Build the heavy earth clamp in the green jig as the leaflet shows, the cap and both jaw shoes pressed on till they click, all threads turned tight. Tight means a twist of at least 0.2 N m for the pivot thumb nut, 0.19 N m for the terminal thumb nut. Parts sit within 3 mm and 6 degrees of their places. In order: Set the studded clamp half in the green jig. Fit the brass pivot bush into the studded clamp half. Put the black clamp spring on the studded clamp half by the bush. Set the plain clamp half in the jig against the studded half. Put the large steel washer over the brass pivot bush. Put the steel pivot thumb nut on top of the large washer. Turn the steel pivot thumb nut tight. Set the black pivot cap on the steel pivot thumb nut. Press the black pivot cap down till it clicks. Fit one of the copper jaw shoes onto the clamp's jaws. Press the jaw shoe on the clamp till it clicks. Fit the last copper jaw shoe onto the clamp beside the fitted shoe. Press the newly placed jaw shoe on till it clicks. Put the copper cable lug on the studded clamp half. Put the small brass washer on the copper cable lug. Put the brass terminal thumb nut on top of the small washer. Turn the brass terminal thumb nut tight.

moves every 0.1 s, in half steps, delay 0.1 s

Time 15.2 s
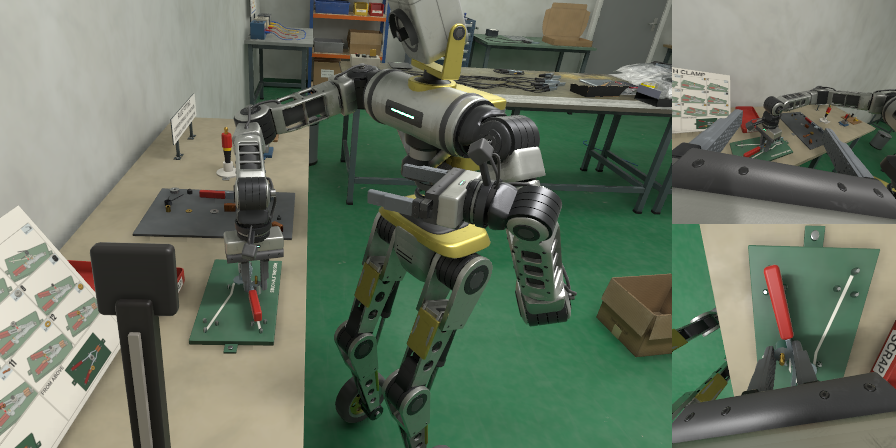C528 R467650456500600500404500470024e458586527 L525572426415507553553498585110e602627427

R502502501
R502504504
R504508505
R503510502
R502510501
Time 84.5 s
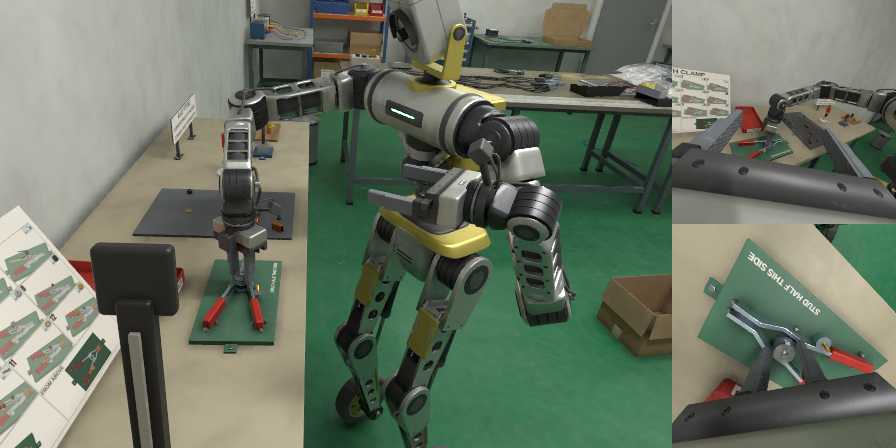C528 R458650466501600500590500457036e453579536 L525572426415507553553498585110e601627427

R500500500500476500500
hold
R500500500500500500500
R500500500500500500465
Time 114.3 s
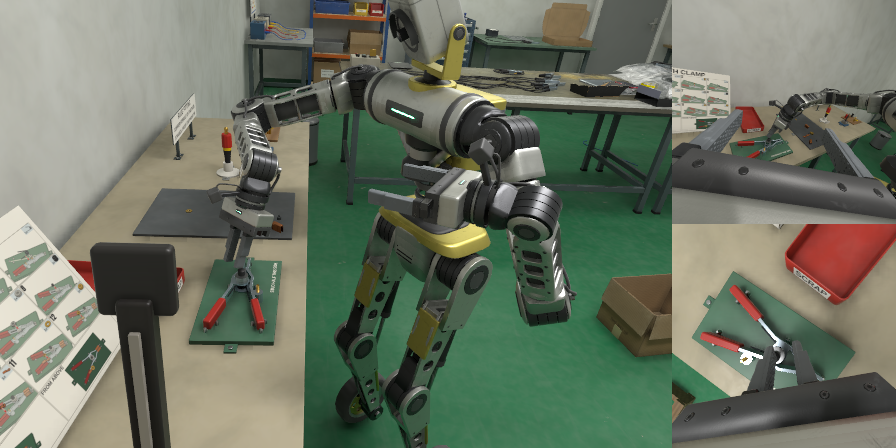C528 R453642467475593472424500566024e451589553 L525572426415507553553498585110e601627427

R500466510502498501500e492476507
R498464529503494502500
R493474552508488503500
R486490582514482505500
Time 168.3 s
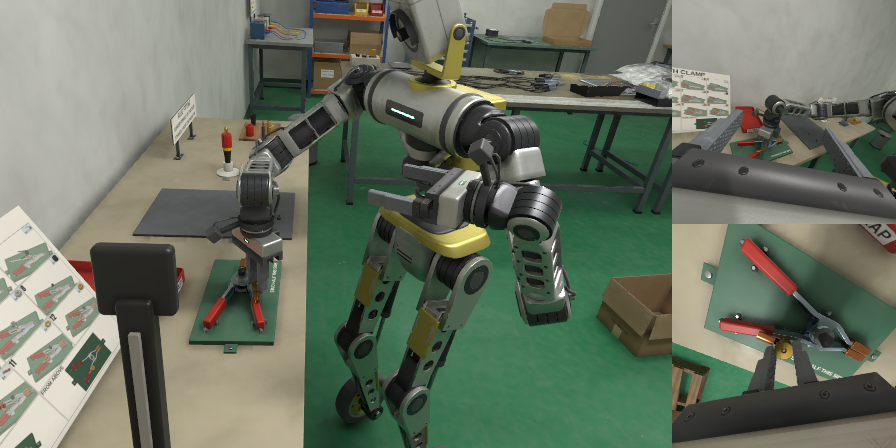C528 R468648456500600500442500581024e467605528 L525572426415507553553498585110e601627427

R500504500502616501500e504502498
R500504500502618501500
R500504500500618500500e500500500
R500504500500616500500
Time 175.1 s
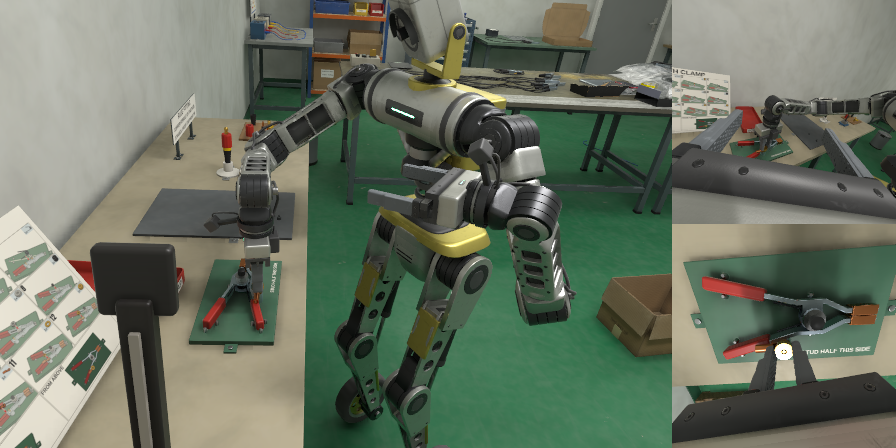C528 R468648456500600500501500600022e466603528 L525572426415507553553498585110e601627427

R502500501500616500500
R502500501500608500500
R500500500501568498500
R500500500501524498500
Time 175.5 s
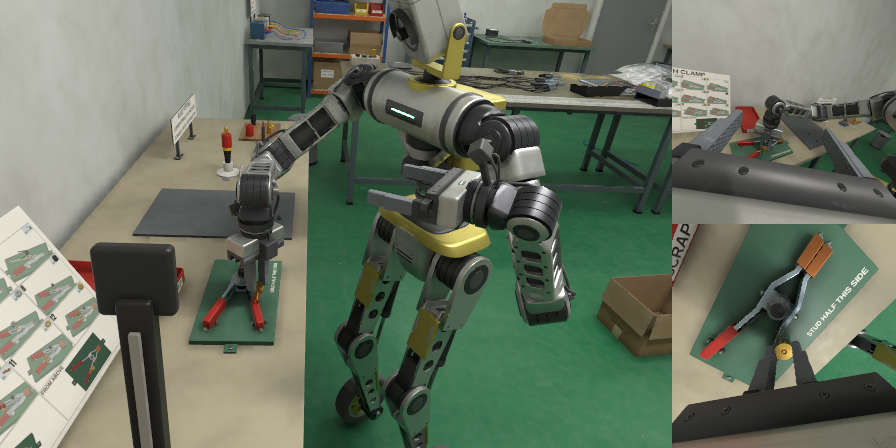C528 R468648456500600500573500568022e469607527 L525572426415507553553498585110e601627427

hold
hold
R500500500500498500512
R500500500500488500500
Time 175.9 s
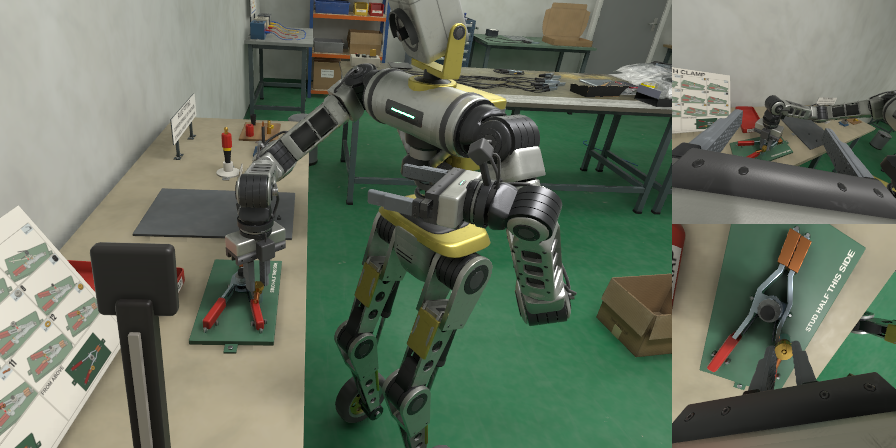C528 R468648456500600500576500565022e469607527 L525572426415507553553498585110e601627427

R500500500500450500500
R500498500500410500500
R502498501500390500500
R502498501500386500500
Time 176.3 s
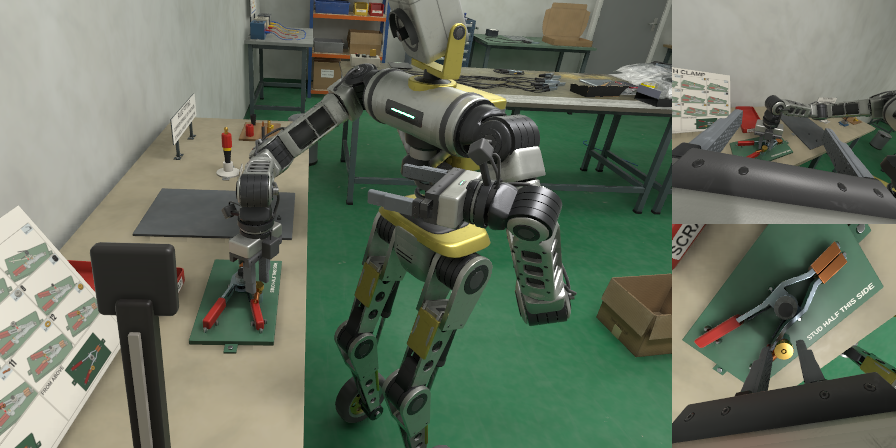C528 R468648456500600500528500596034e466603528 L525572426415507553553498585110e601627427

R501500498501384498500
R501500498501384498500e491482498
R500498500500384500500
R500498500498384499500
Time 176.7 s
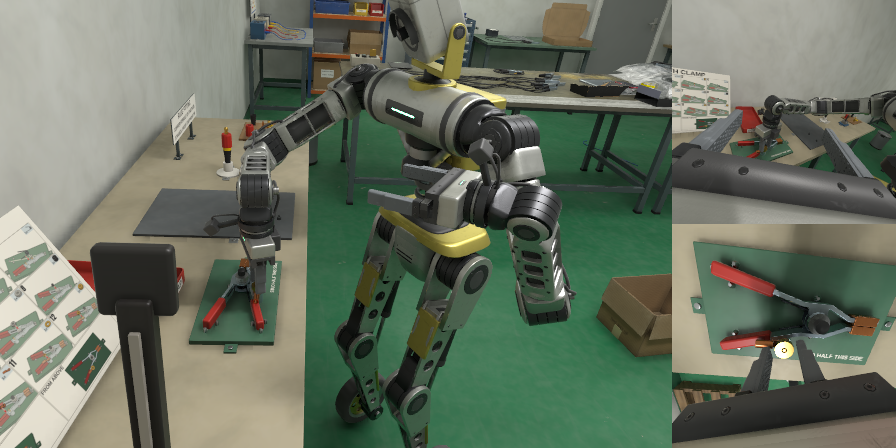C528 R469648456500600501454500589034e464600528 L525572426415507553553498585110e601627427

R499500502498384499500
R500500500500384500500
R500500500500384500500
R500500500500384500500
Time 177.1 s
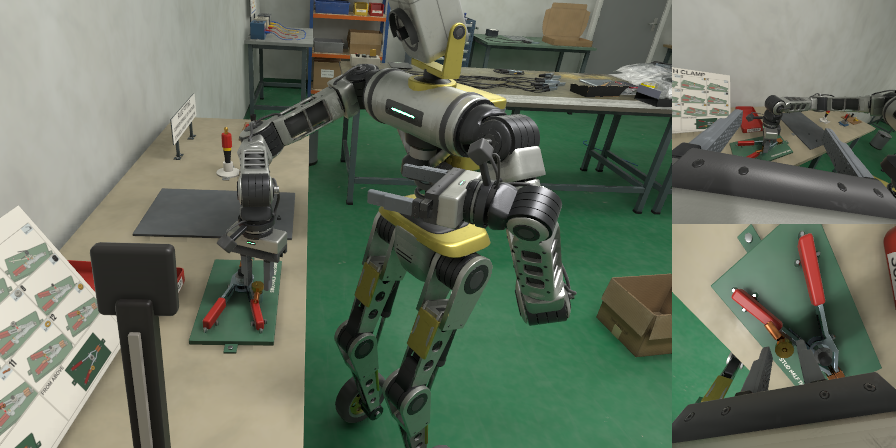C528 R468648456500600500401500510034e461594528 L525572426415507553553498585110e601627427

R500500500500384500500
R500498500501384498500
R500500500501384498500
R500500500498384499500e496490499
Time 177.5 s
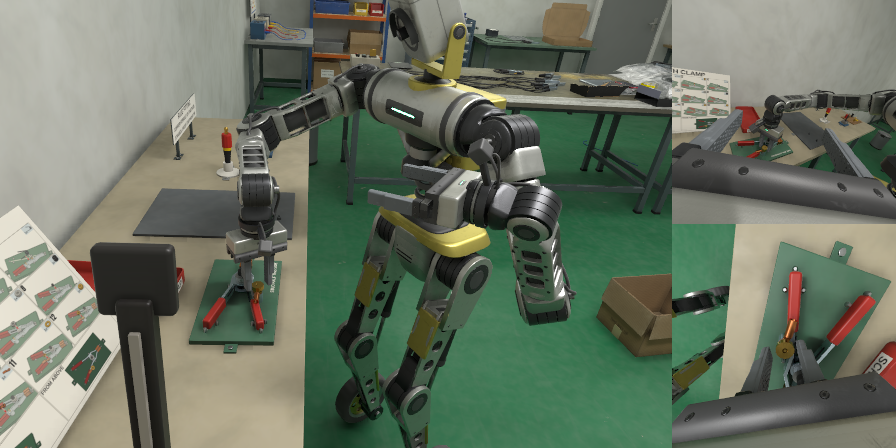C528 R469648456500600501429500430034e459590528 L525572426415507553553498585110e601627427

R500500500498384499500
R500500500500384500500
R500500500500382500500
R500500500501382498500
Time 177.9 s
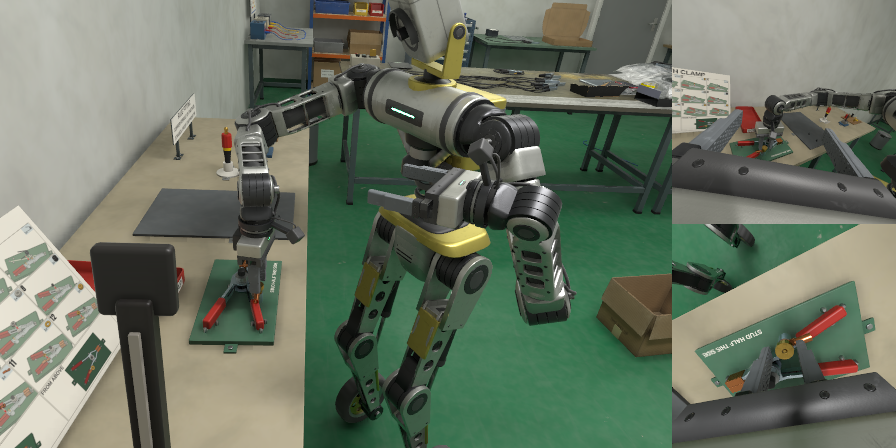C528 R468648456500600500498500400034e459588528 L525572426415507553553498585110e601627427

R500500500501384498500
R500500500500384500500
R498500499498384499500
R499500502500392500500
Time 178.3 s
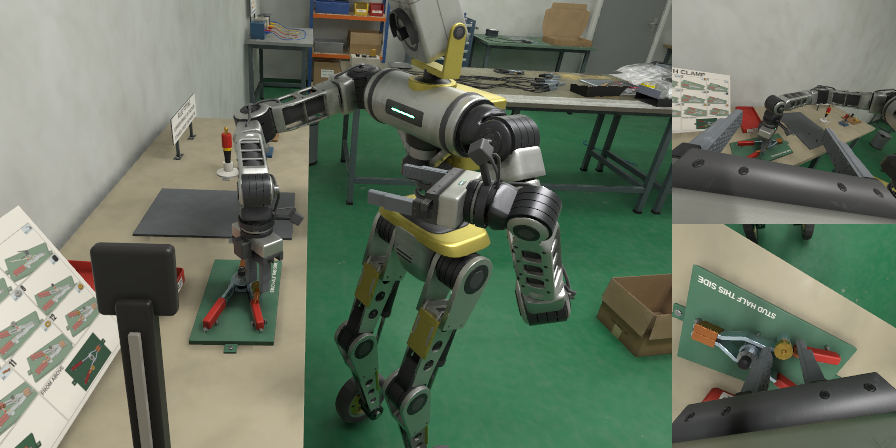C528 R468648456500600500582500443034e458584527 L525572426415507553553498585110e601627427

R500500500500432500500
hold
hold
hold
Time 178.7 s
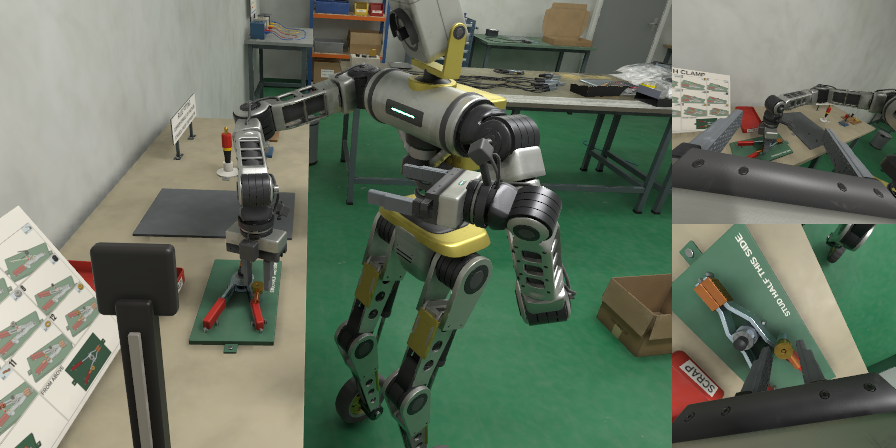C528 R468648456500600500596500470034e457583527 L525572426415507553553498585110e601627427

R500500500500502500466
R500500500500512500500
R500500500500550500500
R503500500500590500500e503516502
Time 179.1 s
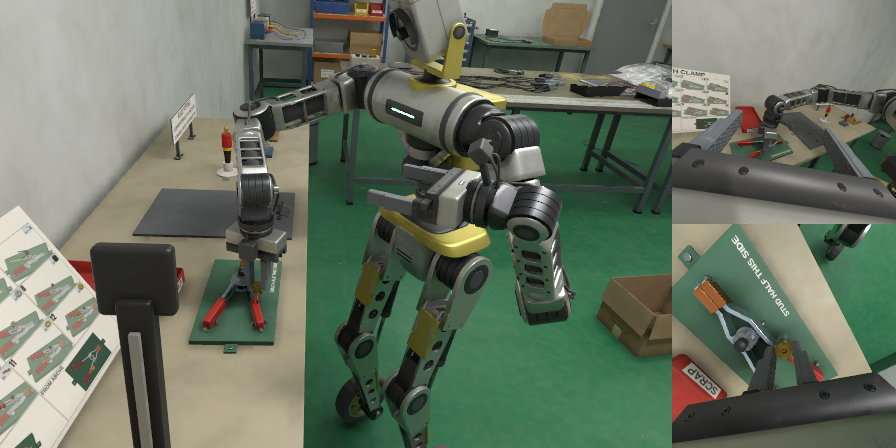C528 R468648456500600500593500462023e457583527 L525572426415507553553498585110e601627427

R503500500500610500500
R501502498500614500500
R501502498500616500500
R501502498500616500500
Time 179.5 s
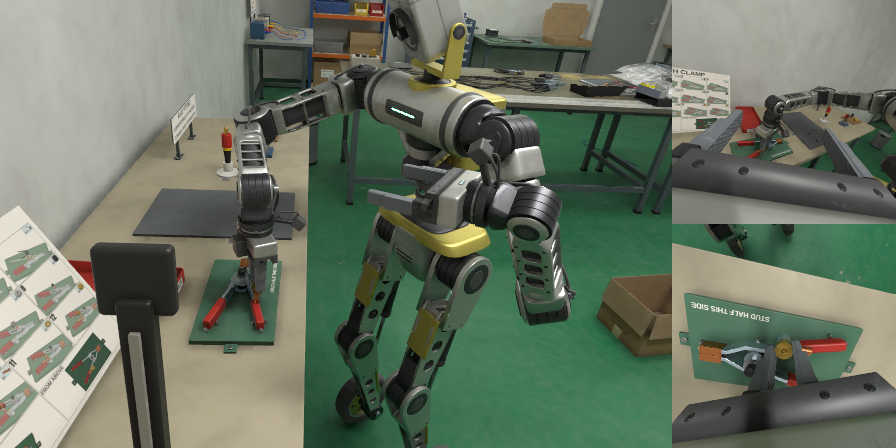C528 R468648456500600500525500403023e458587528 L525572426415507553553498585110e601627427

R501502498500616500500
R501502498500616500500
R502502497500616500500
R501502496500616500500
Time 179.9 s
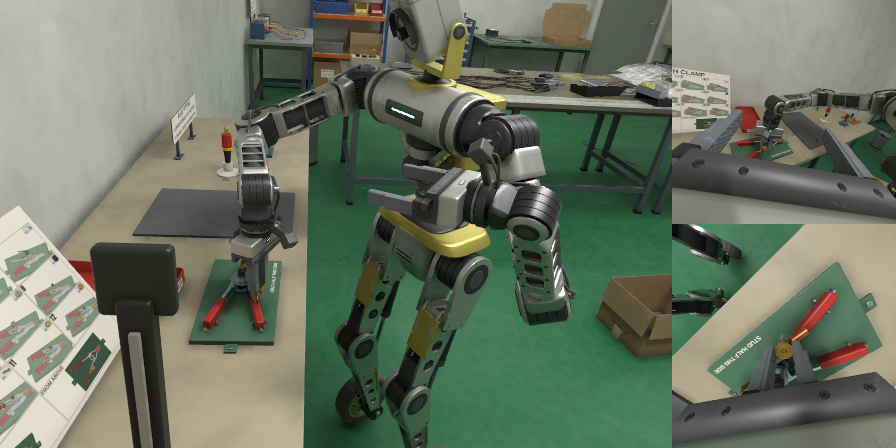C528 R468648456499600500442500419023e459589528 L525572426415507553553498585110e601627427

R501502496500616500500e510522500
R500502497500616500500
R500502497498616499500
R500502497498616499500
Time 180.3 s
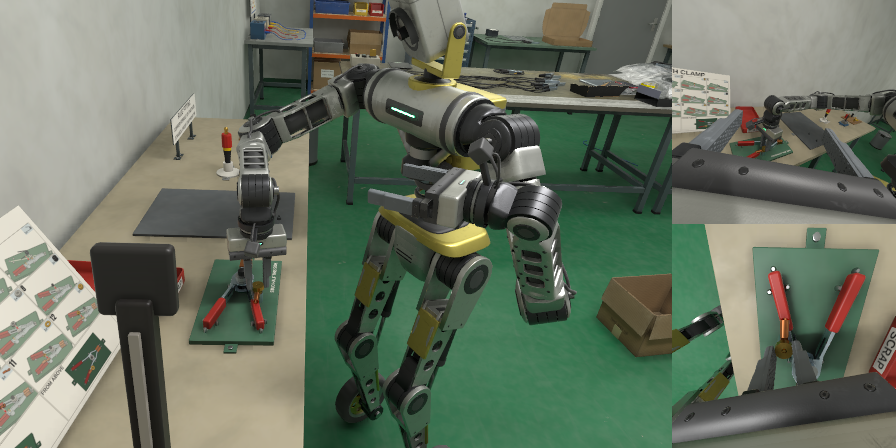C528 R468648456500600501400500493023e461593528 L525572426415507553553498585110e602627427

R500502497499616502500
R500502497499618502500
R500502497500618500500
R500502497500616500500
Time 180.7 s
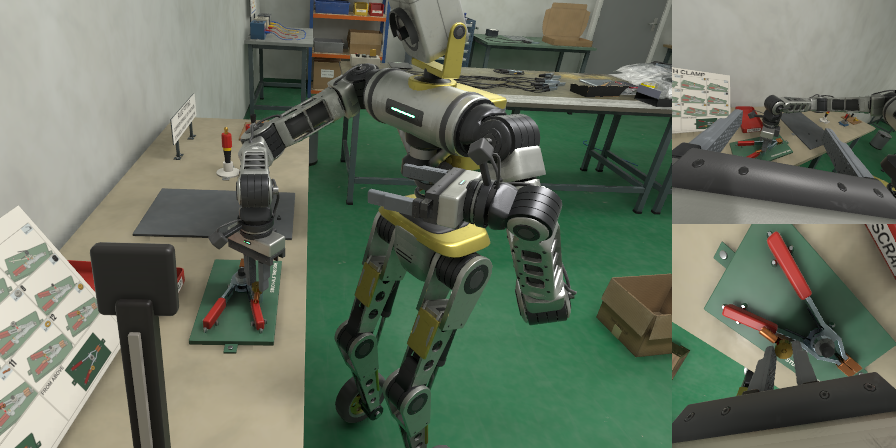C528 R468648456500600501431500573023e462597528 L525572426415507553553498585110e602627427

R500502497499616502500e514526498
R500502497500616503500
R498502499500616500500
R500502500500616500500
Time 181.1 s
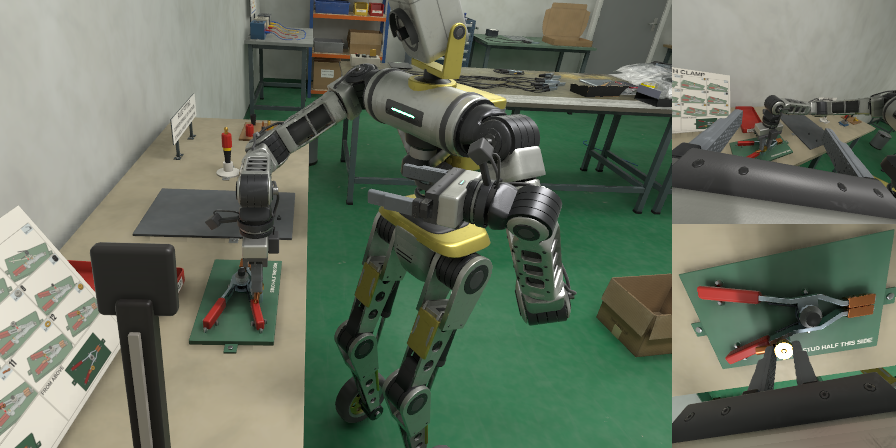C528 R468648456500600500501500600023e465601528 L525572426415507553553498585110e601627427

R500502500500616500500
R501502498502608501500
R501502498500568500500
R501502498500524500500
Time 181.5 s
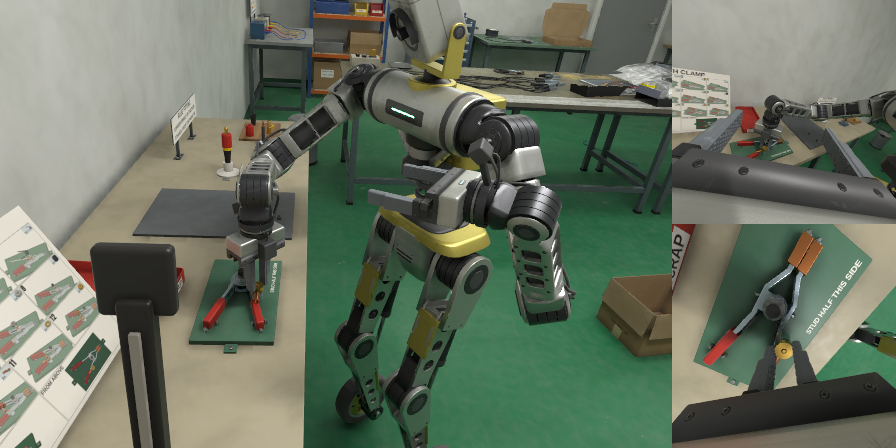C528 R468648456500600500573500569023e468606527 L525572426415507553553498585110e601627427

hold
hold
R500502500498498499511
R501502498498488499500
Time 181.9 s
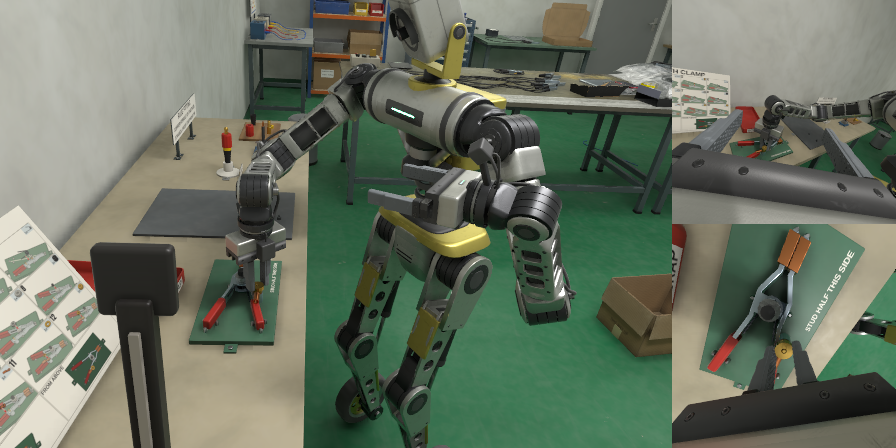C528 R468648456500600500576500565035e468606527 L525572426415507553553498585110e601627427

R500500500500450500500e496496502
R500500500500410500500
R500500500500390500500
R497500500500384500500
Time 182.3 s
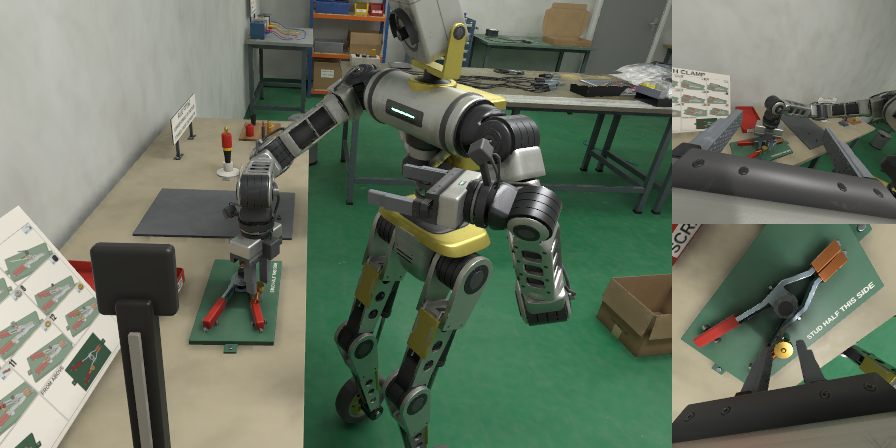C528 R468648456500600500538500592034e467605528 L525572426415507553553498585110e601627427

R500500500500384500500
R500500500498384499500
R500498500498384499500
R500500500500384500500
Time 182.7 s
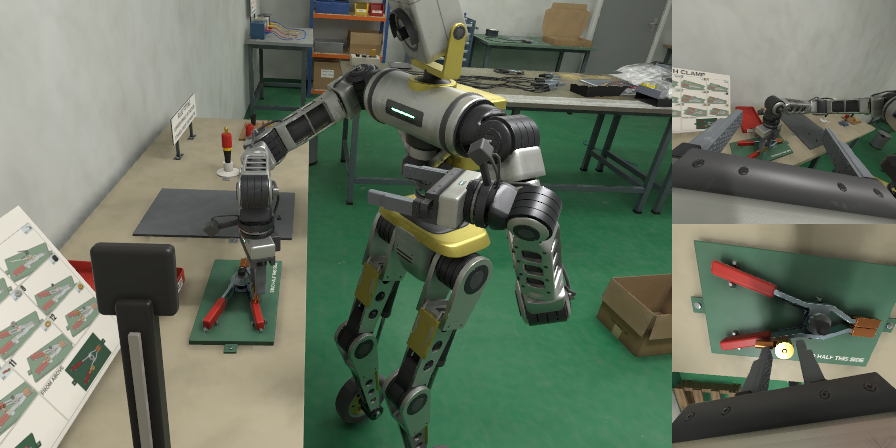C528 R468648456500600500453500588034e463599528 L525572426415507553553498585110e601627427

R500500500500384500500
R500500500500384500500
R500500500500384500500
R500500500498384499500e494488501
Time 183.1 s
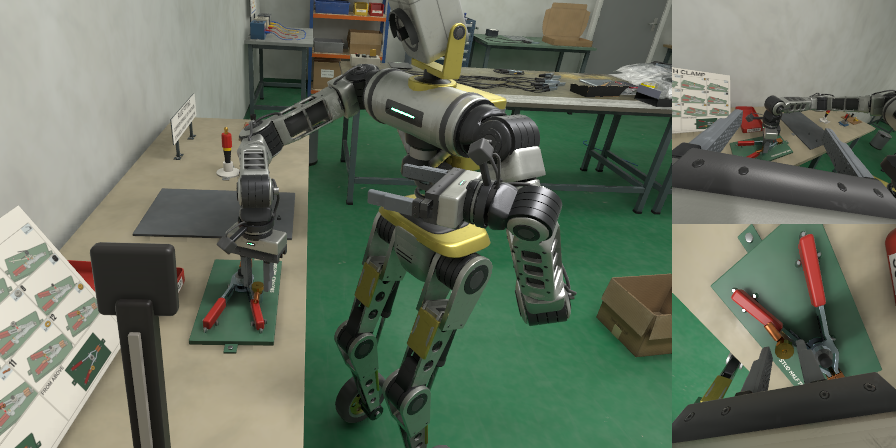C528 R468648456500600500402500520034e461595528 L525572426415507553553498585110e601627427

R500500500498384499500
R500500500500382500500
R500500500500382500500
R500498500500384500500
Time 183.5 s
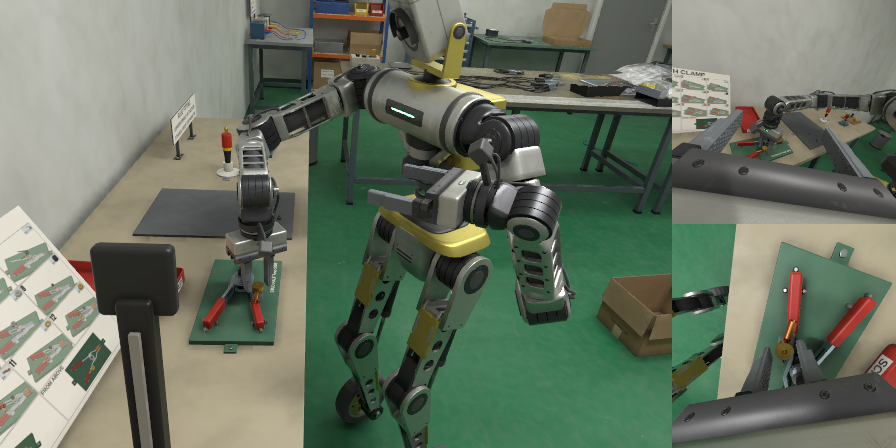C528 R468648456500600500422500437034e460591528 L525572426415507553553498585110e601627427

R499500502500384500500
R500500500500384500500
R500500500500384500500
R500500500500384500500
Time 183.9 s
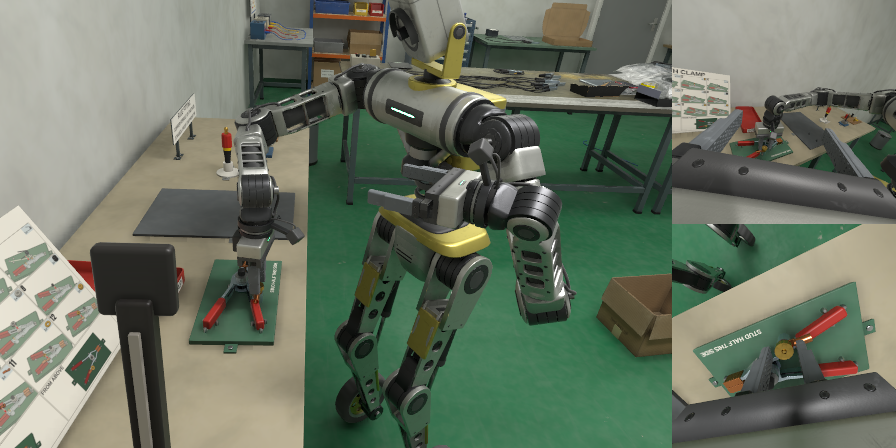C528 R468648456500600500499500400034e458588528 L525572426415507553553498585110e601627427

R500500500500384500500
R500500500500384500500
R500500500500382500500
R500500500500390500500
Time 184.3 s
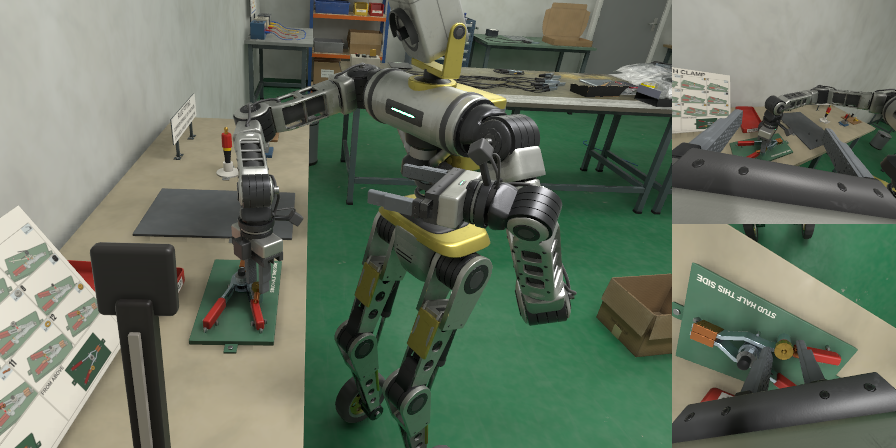C528 R468648456500600500576500435034e458584527 L525572426415507553553498585110e601627427

R500500500500432500500
hold
hold
hold
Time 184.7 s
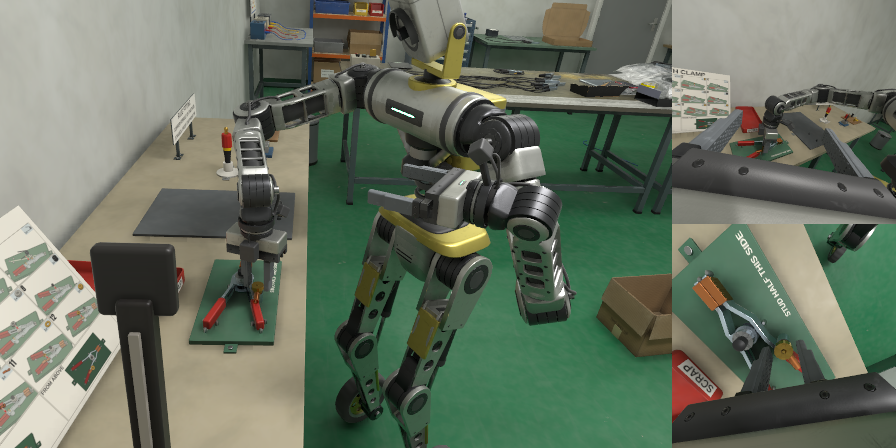C528 R468648456500600499596500472034e457583527 L525572426415507553553498585110e601627427

R500500500501502498466
R500498500501512498500
R500500500502550501500e504512498
R501500498502590501500
R501498498500610500500
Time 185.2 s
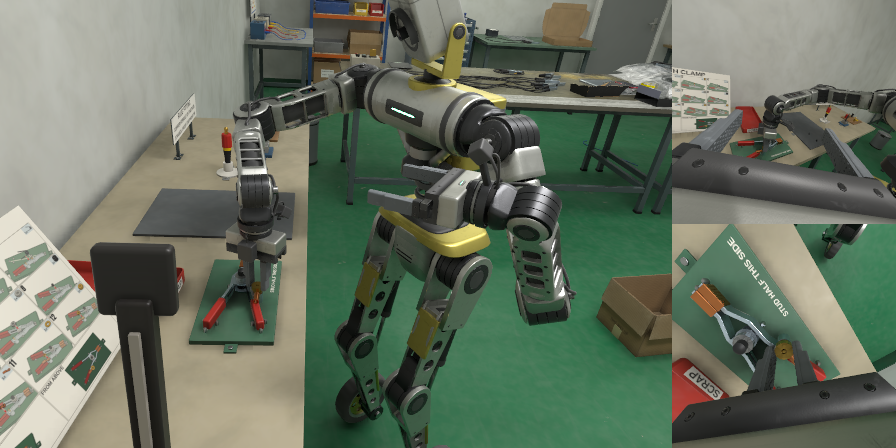C528 R468648456500600500590500456024e458584527 L525572426415507553553498585110e601627427

R501498498500614500500
R501498498499616502500
R501498498500616503500
R501498498502616501500
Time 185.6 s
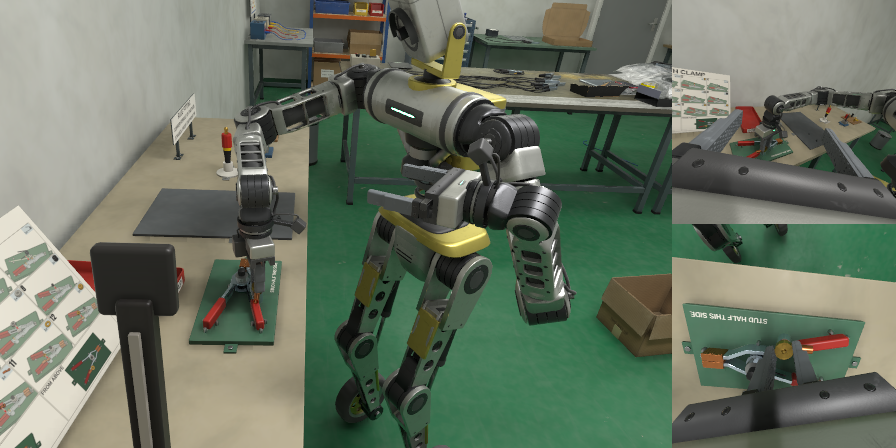C528 R468648456500600500515500401024e458587527 L525572426415507553553498585110e601627427

R501498498500616500500
R501498498500616500500
R500498497500616500500
R500498497500616500500e508520499
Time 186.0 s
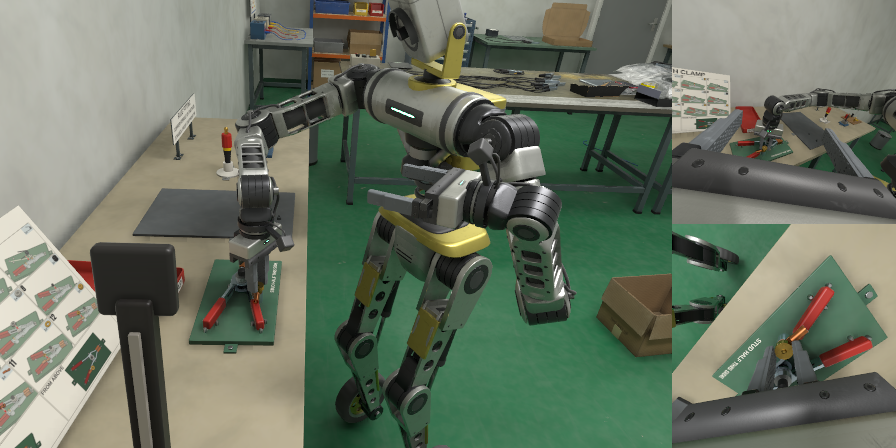C528 R468648456500600500434500425024e459590528 L525572426415507553553498585110e601627427

R500498497500618500500
R500498497500618500500
R500498497499616502500
R500498497499616502500
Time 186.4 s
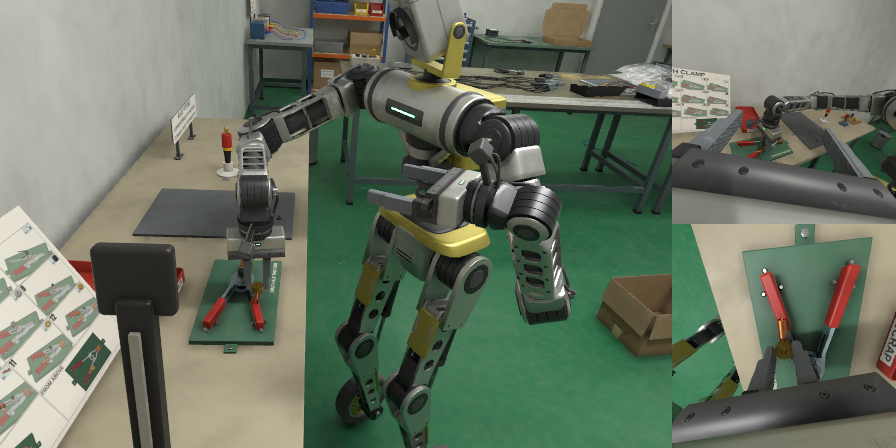C528 R468648456500600501400500493024e461593528 L525572426415507553553498585110e602627427

R500498497499616502500
R500498497499616502500
R500498497502616501500
R501498498502616501500e515526496
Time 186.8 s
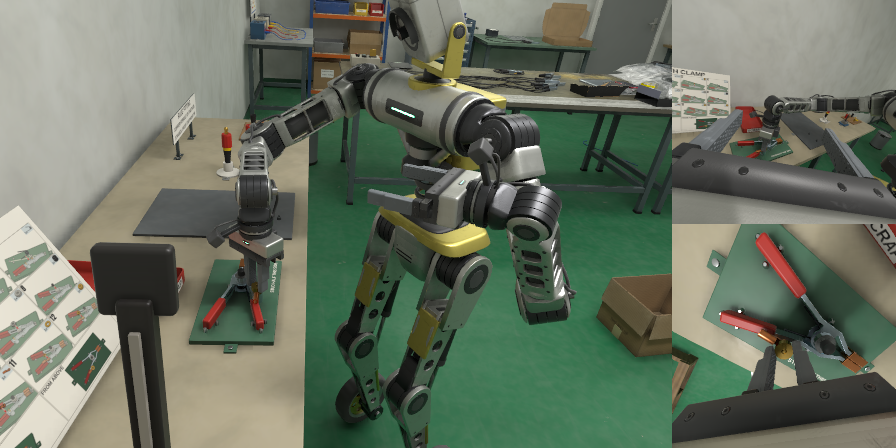C528 R468648456500600500430500572024e462597528 L525572426415507553553498585110e602627427

R501498498500616503500
R501498498499616502500
R501498498500616500500
R501498498500616500500
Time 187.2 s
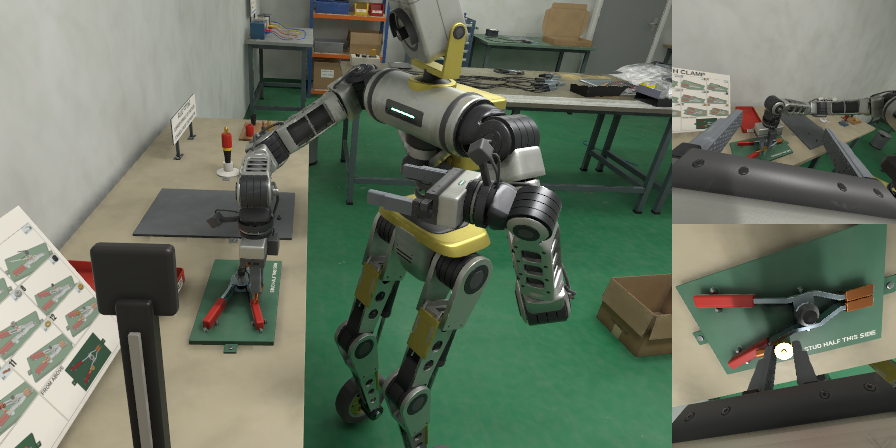C528 R468648456500600500522500598024e466603528 L525572426415507553553498585110e601627427

R501498498500610500500
R501498498500568500500
R501498498500524500500
hold
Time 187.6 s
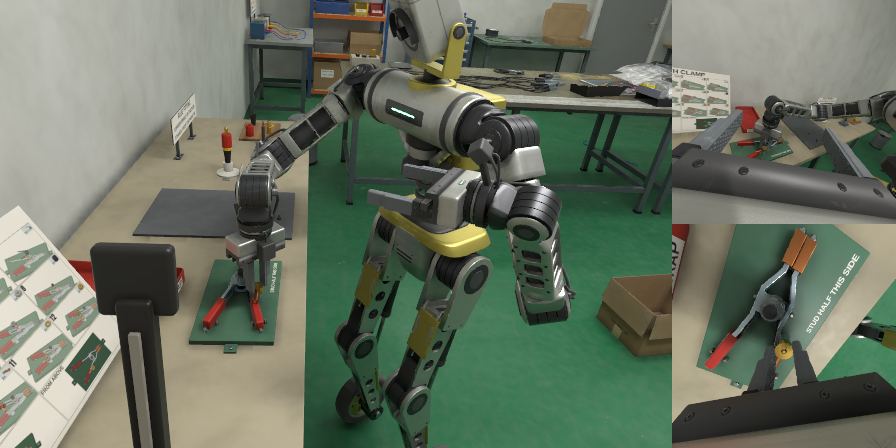C528 R468649456500600500575500566024e468606527 L525572426415507553553498585110e601627427

hold
R501498498500496500510
R501498498500486500500
R501498498500450500500
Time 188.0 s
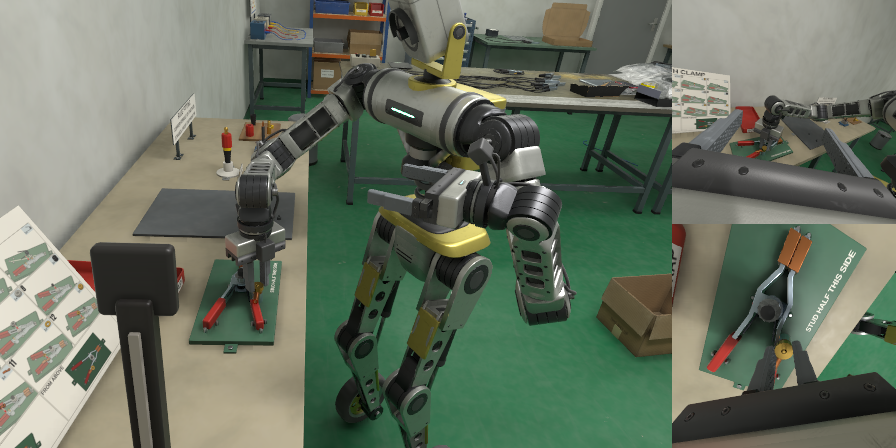C528 R468648456500600500575500566028e468606527 L525572426415507553553498585110e601627427

R500500503500414500500
R500500503500394500500
R502500501500388500500
R500498500501388498500
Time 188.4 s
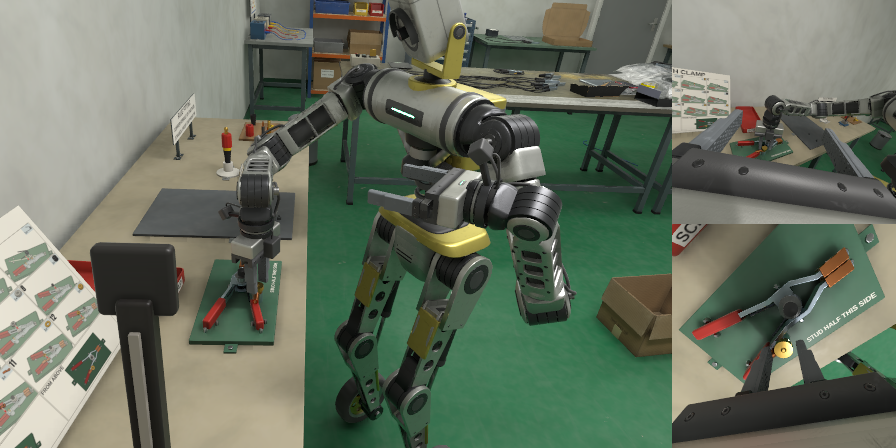C528 R468648456500600500518500598034e464601528 L525572426415507553553498585110e601627427

R500498500501388498500
R500500500498388499500e490486503
R500500500498388499500
R500500500500388500500
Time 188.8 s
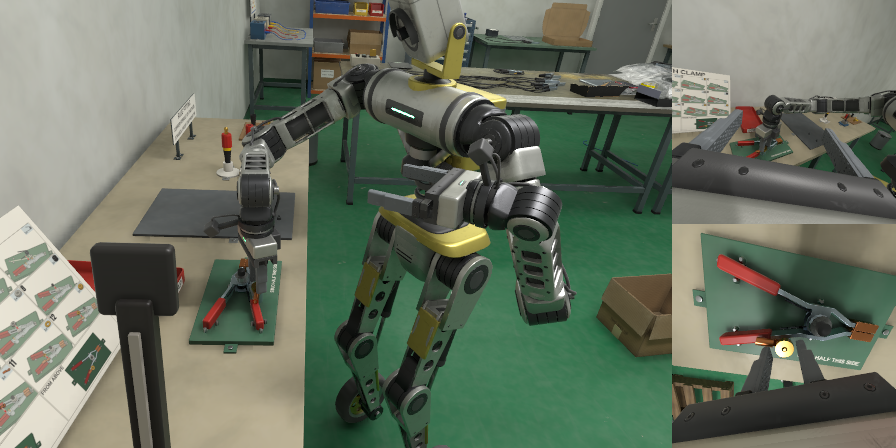C528 R468648456500600500438500579034e462597528 L525572426415507553553498585110e601627427

R500498500500388500500
R500500500500388500500
R499500502500388500500
R500500500501388498500
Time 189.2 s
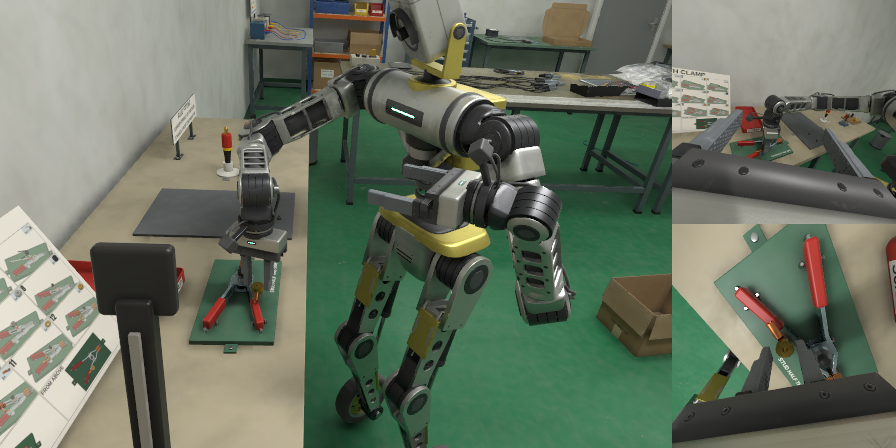C528 R468648456500600500401500516034e461593528 L525572426415507553553498585110e601627427

R500500500501388498500
R500500500498386499500
R499500502498386499500
R500498500500388500500
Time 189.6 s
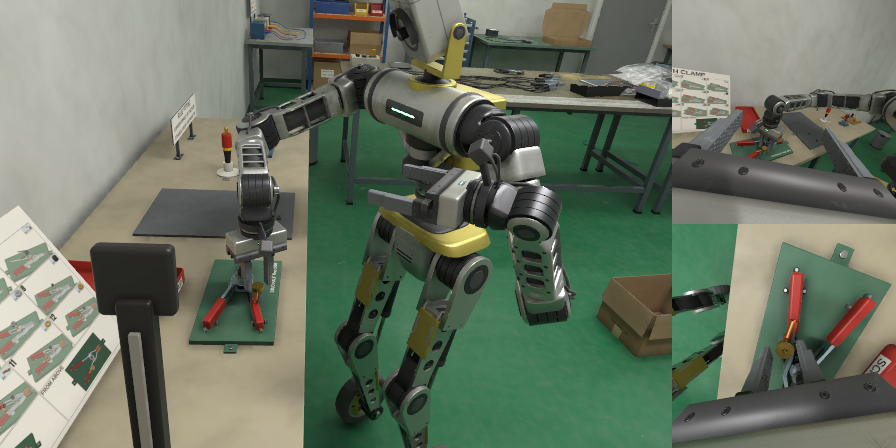C528 R468648456500600500423500436034e459590528 L525572426415507553553498585110e601627427

R500500500500388500500
R501500498500388500500e498494499
R500500500500388500500
R500500500501388498500
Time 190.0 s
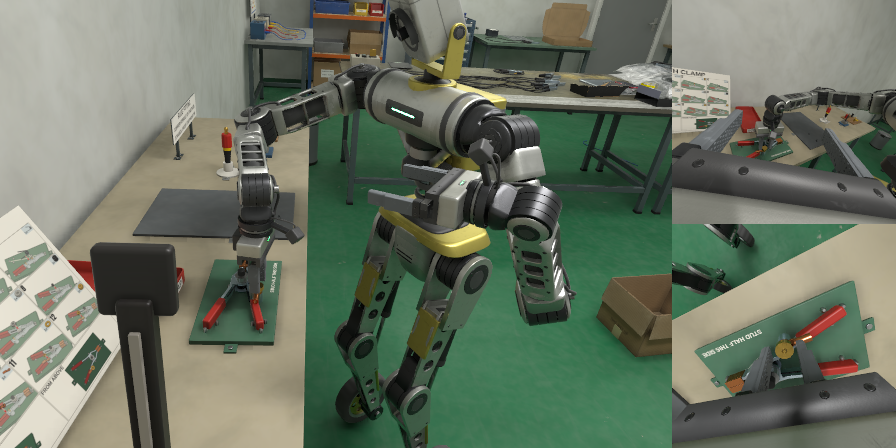C528 R468648456500600500497500400034e458587528 L525572426415507553553498585110e601627427

R500500500501388498500
R500500500500386500500
R500500500500394500500
R500500500500436500500
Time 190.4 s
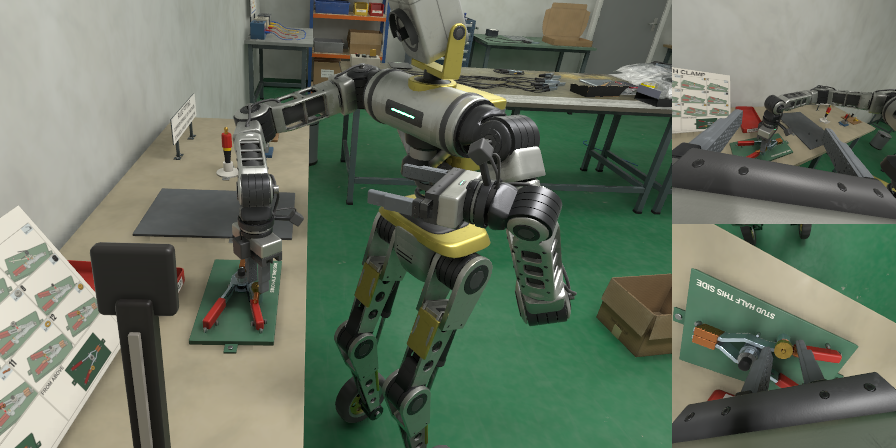C528 R468648456500600500580500440034e458584527 L525572426415507553553498585110e601627427

R500498500500478500500
R500500500500496500500
hold
R500500500500502500466
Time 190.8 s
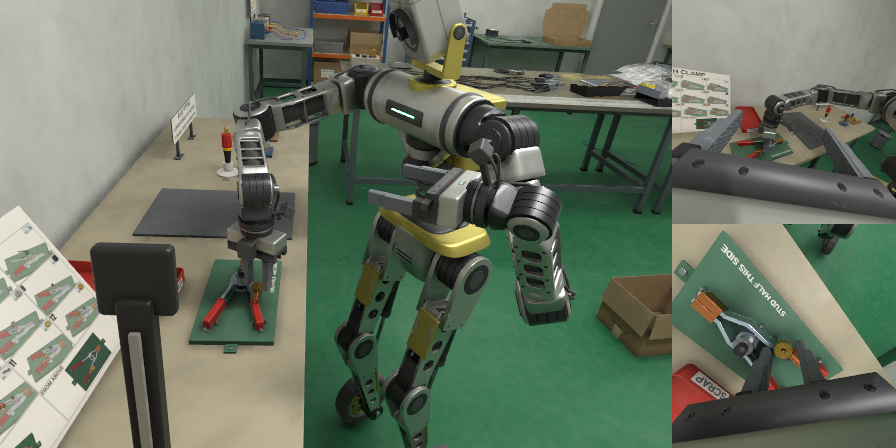C528 R468648456500600500590500456034e458583527 L525572426415507553553498585110e601627427

hold
R500500500498512499500
R501500498498548499500
R501500498500586500500
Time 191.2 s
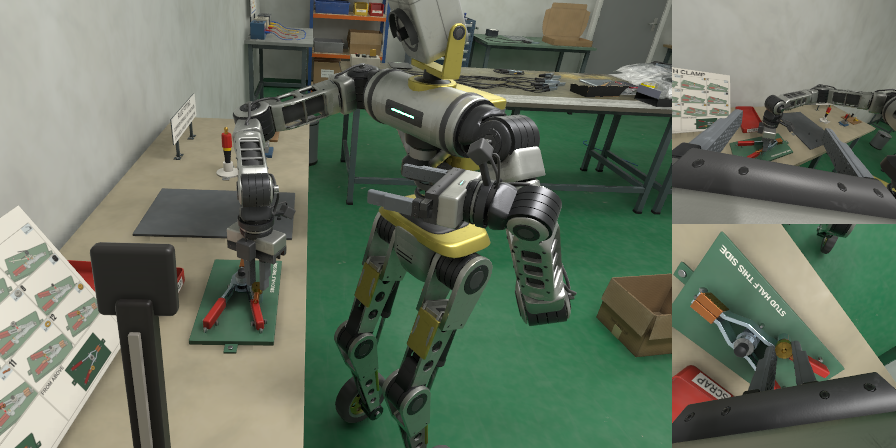C528 R468648456500600500588500452022e457584527 L525572426415507553553498585110e601627427

R501500498500604500500
R502500497500608500500
R502502497500610500500
R502502497500612500500e506518502
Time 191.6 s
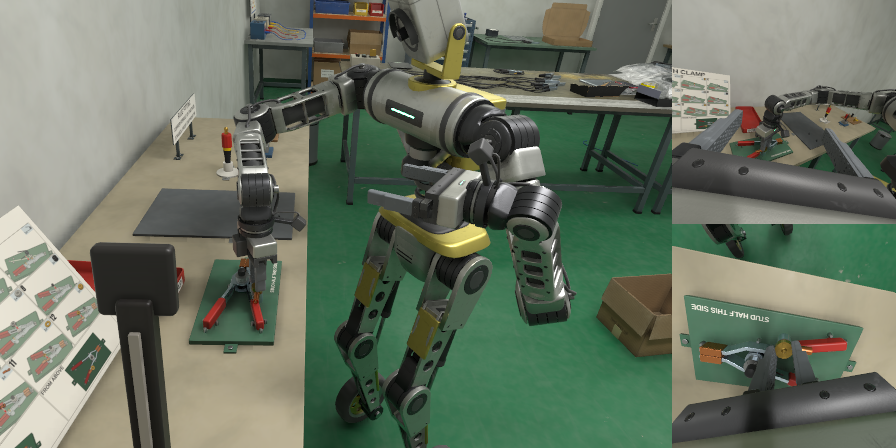C528 R468648456500600500535500406022e458585527 L525572426415507553553498585110e601627427

R501502496498612499500
R501502496498610499500
R501502496500610500500
R501502496500610500500
